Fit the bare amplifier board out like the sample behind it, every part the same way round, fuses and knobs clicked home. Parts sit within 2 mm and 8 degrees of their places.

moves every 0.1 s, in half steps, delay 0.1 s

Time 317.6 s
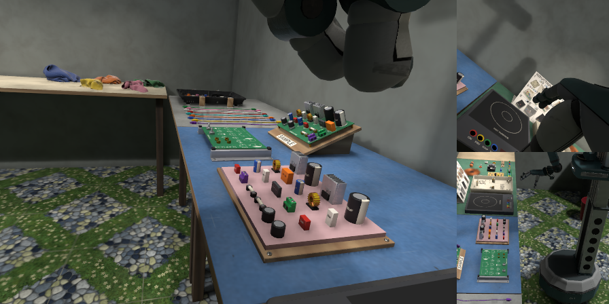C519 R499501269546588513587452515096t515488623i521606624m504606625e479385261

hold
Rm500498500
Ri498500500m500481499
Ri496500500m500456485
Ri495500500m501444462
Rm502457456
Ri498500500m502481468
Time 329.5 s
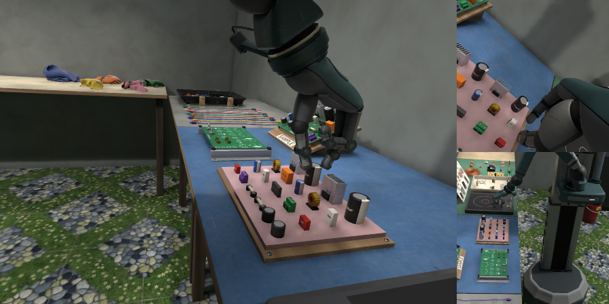C519 R537526336501600503598498521006t515531624i515562626m506544574e472394316

hold
R500508500
R498518501
R497534499
R497546499
R500560500
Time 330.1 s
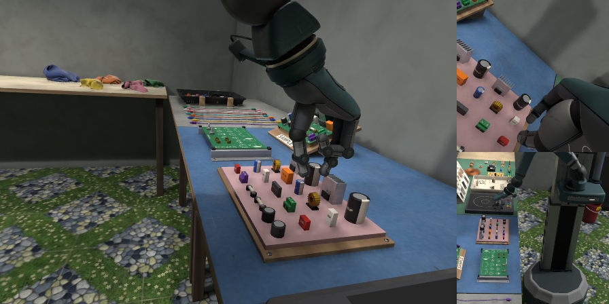C519 R536529336501600503598498521006t515531624i515562626m506544574e474397316

R500570500
R498566501
R500554500
R500538500
R500524500
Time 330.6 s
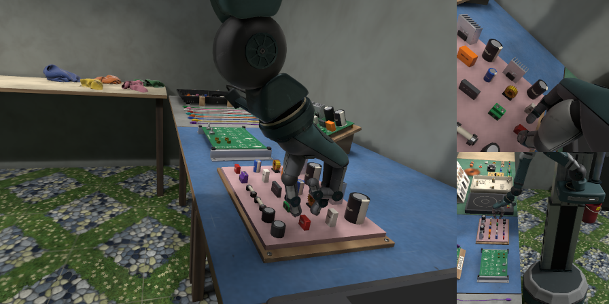C519 R536546336501600503598498521006t515531624i515562626m506544574e485411319

hold
hold
R499500498
hold
hold
hold
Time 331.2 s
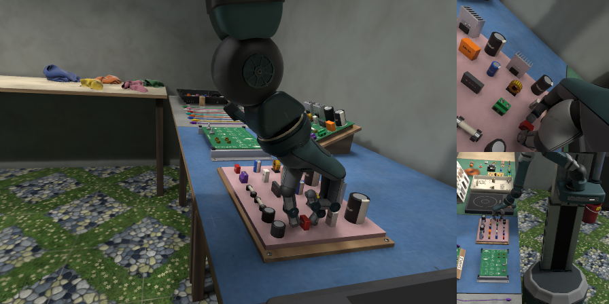C519 R536549336501600503598498521006t515531624i515562626m506544574e485412319

Rt500504500i500495500
hold
Rt500504500i500495500
Rt500504500i501495500
Rt500504500i501495500
Rt500501500i500497499
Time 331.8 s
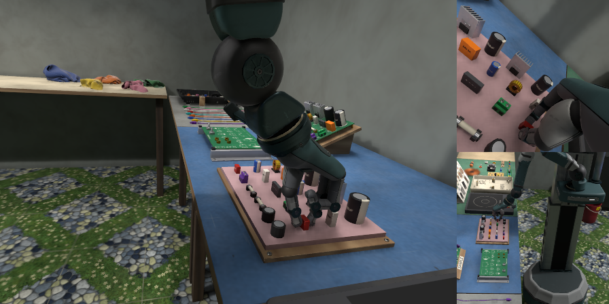C519 R536548336501600503598498521000t515536625i516557626m506544574e485412319

Rt500504498i501493497m500500498
Rt500505498m500500497
Rt500508498i501492498m500500497
Rt501507498m500500497
R500496500m500500497
